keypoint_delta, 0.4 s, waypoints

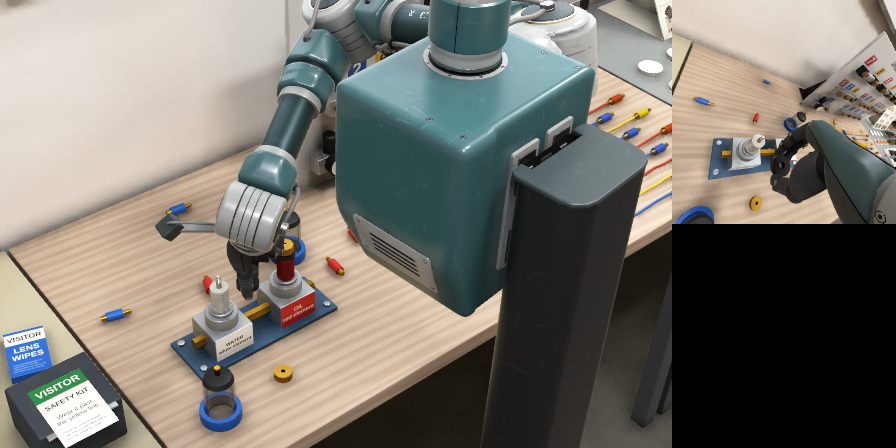R -117 977 1079, 1 100 0, -6 0 100, 25, tips 15 26 124, 24 65 126, 6 65 126, -10 43 56, -22 42 51. Base. Camera 1136, 0 63 78, 100 -1 0

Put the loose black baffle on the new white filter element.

R458496531500500515501500486t501511498i499494499m500494498r500500500l501499500 B500500500
